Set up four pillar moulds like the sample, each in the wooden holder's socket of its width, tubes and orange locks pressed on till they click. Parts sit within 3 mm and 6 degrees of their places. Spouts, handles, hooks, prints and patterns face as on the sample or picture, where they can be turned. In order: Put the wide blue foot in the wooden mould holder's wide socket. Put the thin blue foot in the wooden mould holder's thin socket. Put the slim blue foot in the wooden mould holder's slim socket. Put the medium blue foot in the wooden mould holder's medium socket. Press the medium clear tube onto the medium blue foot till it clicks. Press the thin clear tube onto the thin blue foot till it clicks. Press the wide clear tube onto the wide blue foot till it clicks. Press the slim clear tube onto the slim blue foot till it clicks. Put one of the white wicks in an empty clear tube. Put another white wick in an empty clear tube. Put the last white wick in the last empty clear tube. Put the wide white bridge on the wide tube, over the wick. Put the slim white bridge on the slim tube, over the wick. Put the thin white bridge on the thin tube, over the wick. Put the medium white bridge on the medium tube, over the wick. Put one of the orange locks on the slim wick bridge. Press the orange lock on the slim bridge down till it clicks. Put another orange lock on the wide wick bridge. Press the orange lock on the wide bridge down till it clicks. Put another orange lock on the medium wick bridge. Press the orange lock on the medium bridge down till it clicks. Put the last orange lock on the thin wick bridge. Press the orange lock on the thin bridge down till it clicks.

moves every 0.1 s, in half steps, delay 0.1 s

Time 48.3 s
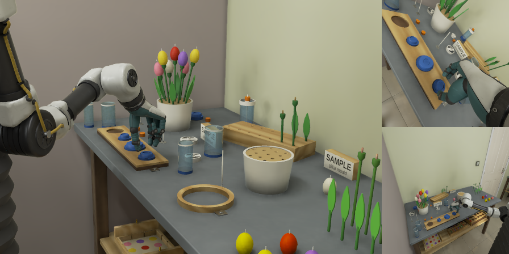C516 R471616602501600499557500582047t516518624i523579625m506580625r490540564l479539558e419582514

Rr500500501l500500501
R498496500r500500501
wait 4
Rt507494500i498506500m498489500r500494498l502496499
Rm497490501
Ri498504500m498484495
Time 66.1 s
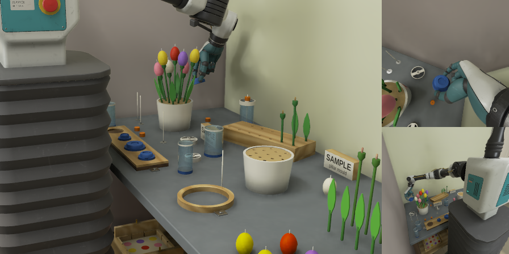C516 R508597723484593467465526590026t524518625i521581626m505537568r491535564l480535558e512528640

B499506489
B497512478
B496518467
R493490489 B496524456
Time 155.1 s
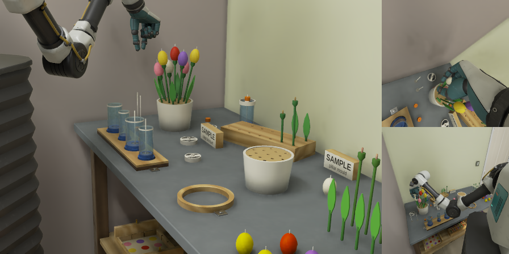C516 R462564691501600501547498588004t521531625i521562625m506537568r490535564l480535558e417562614

R496498498
R493514509500498500500
R492532521500494500500
R489554533500492500500
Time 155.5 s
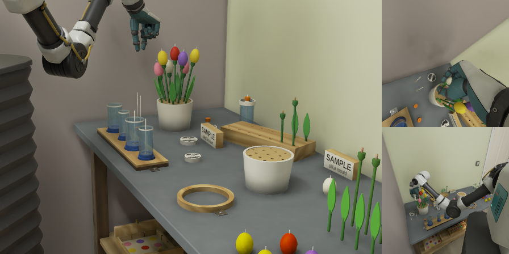C516 R461565692501600502546498589004t521531625i521562625m506537568r490535564l480535558e417562614

R487570541500490500500
R484580545500490500500
R486580545500490500500
R486578543500490500500
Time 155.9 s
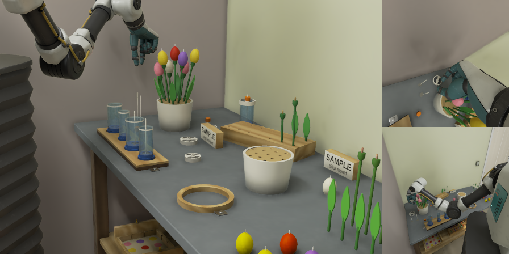C516 R459580700500600501540499592004t521531625i521562625m506537568r490534564l480535558e415562614

R487576539500490500500
R490562525
R495542514
R496518504
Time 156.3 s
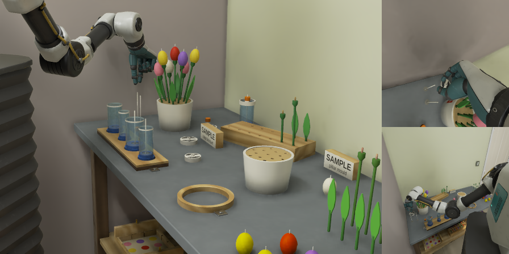C516 R457596708500600500534501594004t521531625i521562625m506537568r490535564l480535558e415561615

hold
hold
hold
hold
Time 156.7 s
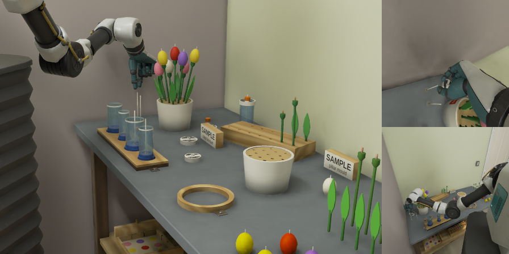C516 R457599708500600500534500594004t521531625i521562625m506537568r490534564l480535558e415561615

R498516498500498500500
R498534496
R498538496
R498526498
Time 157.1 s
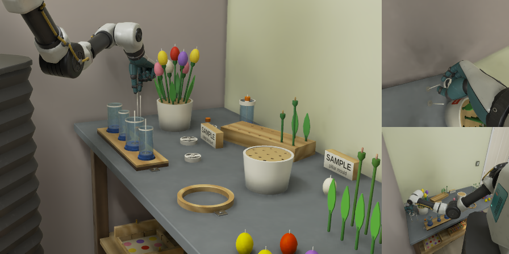C516 R457604708500600500534500594004t521531625i521562625m506537568r490535564l480535558e415562614

R498512498
R496502498
hold
hold
